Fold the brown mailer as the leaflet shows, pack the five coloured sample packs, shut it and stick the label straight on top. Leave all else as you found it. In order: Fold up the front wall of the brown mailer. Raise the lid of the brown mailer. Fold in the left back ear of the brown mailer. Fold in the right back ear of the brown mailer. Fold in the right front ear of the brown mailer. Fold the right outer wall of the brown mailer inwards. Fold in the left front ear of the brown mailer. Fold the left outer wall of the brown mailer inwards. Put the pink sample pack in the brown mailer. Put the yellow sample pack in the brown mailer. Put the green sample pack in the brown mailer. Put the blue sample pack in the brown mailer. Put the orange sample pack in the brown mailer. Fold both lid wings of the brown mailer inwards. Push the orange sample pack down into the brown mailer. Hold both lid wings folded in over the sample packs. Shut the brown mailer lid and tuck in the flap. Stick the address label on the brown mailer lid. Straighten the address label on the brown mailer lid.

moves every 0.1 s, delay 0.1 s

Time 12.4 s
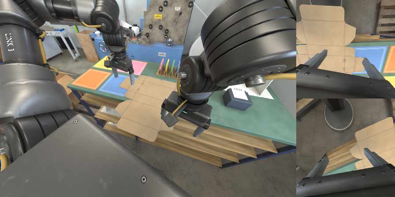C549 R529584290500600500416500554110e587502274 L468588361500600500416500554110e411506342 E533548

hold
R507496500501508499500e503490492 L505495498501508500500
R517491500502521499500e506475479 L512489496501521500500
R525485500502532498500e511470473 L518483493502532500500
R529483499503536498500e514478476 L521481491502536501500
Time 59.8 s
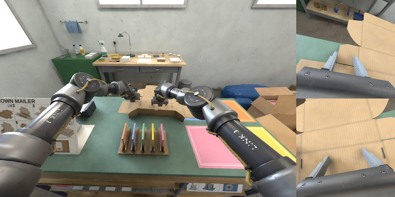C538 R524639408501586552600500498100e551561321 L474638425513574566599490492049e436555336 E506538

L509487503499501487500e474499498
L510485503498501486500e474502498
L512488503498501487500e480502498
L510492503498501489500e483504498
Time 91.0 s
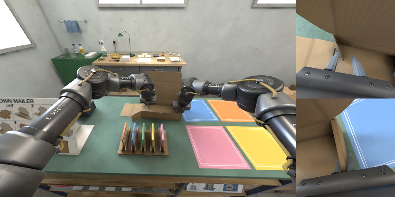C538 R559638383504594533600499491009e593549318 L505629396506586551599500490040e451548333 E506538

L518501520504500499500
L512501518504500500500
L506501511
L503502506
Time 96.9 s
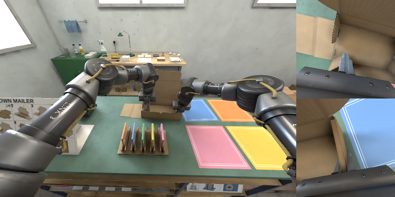C538 R558638383504594533600499491009e592549318 L500624383503599512600498490000e458540331 E506538

L452487512503500491500
L449499508500500492500
L448505507498501493500
L447509505497501494500
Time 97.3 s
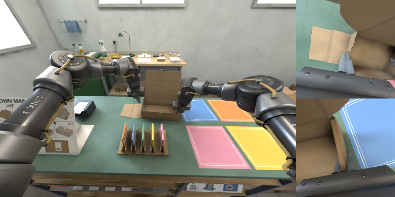C538 R558638383504594533600499491009e593549318 L483618388514597518599487491000e433534332 E506538

L447510505497500494500
L447510504497500494500
L448512505498500494500
L450517505497501494500
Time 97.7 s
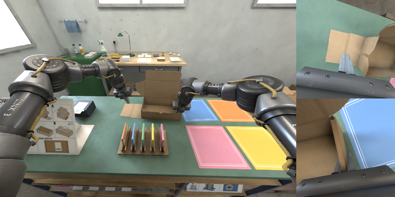C538 R558638383504594533600499491009e593549318 L463621390522596515597479491000e414537329 E506538

L457525504496501494500
L471537504495501494500
L485545503494501495500
L496535502496501496500
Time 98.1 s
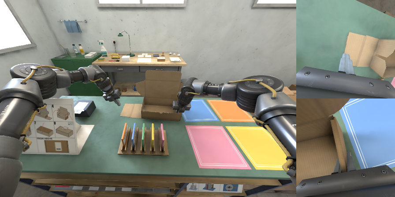C538 R558638383504594533600499491009e593549318 L446629391530595510595471491000e404545327 E506538

hold
hold
hold
hold
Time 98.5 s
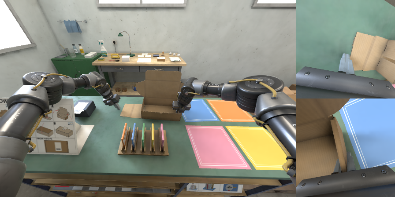C538 R558638383504594533600499491009e593549318 L445638391534594507594467491000e405551328 E506538

hold
hold
L501501502
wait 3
R502508501503499504500 L502501501
R501504502504500508500 L503501501
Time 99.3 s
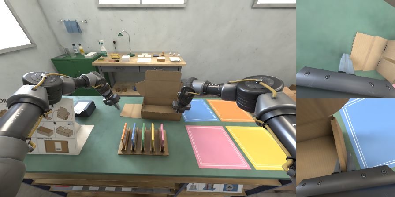C538 R558638383504594533600499491009e593549318 L445638391534594507594467491000e405551328 E506538

R501503502504500508500 L504501501500500499500
R501503502503500504500 L504500500500500498500
L506501499499500496500
L510502499499500495500
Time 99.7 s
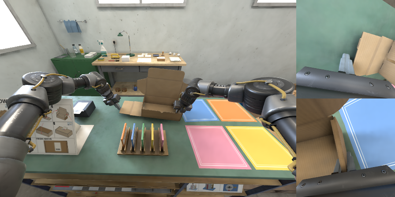C538 R558638383496594535599508491009e598550316 L445637390535593507593465491000e404551328 E506538

L515502499499500494500
R501504501502500500500 L516499499500500494500
R501505501502500498500 L513490500
R501508501502500495500 L510479501500500498540
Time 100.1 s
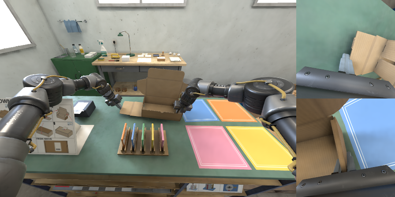C538 R559638382496594535599507491009e598550315 L450638390542591506591459492000e403553328 E506538

R499510501501500493500 L509471502501500499540
R499512501501499494500 L509470502503499499540
R500512501502499496500 L513470503505497499540e490481494
L518472502507497499540
